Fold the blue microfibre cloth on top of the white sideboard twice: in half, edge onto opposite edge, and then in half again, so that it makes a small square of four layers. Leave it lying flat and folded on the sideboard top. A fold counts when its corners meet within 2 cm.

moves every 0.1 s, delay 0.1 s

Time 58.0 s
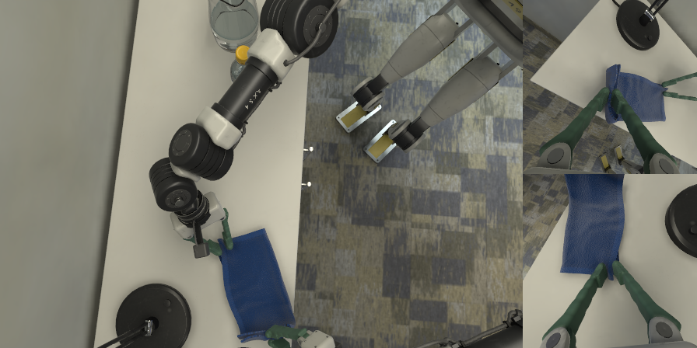C583 R479713235527584452413500451013e517644334 L507702190442581508472471591004e618629219

hold
hold
hold
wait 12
R498501498498501503500e494487504
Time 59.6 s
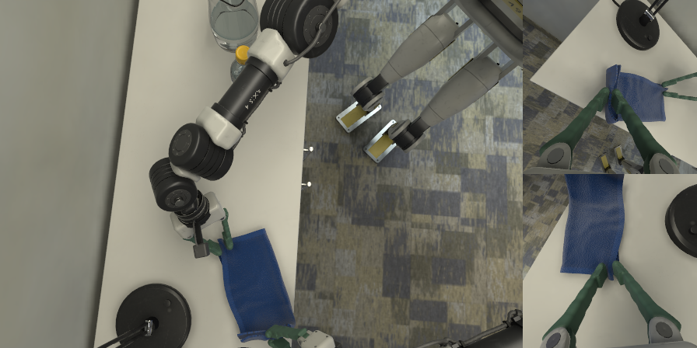C583 R479713235527584452413500451013e517644334 L507702190442581508472471591004e618629219

R499501499497501506500e488477510
R500501502497500507500
R501500502496499508500
R501500501496499508500
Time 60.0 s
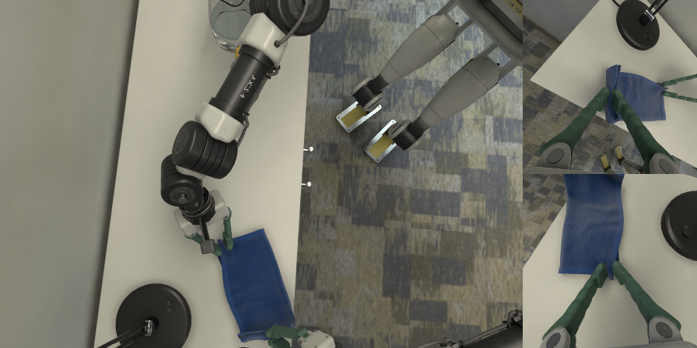C583 R479713234518583447413488452012e509634341 L507702190442581508472471591004e618629219

R501499501497500507500
R501499500498500504500
hold
hold
